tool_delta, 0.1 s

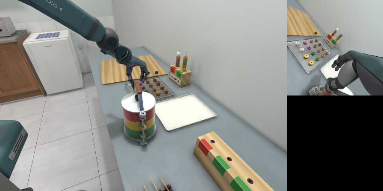R -36 341 587, 1 100 0, 83 -1 56, 33, tips 15 23 124, 23 71 125, 6 71 125. Base. Camera 1382, -1 58 81, 100 2 0

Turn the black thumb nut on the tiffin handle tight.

R493503501501500502501t499500500m500500500 B500500500
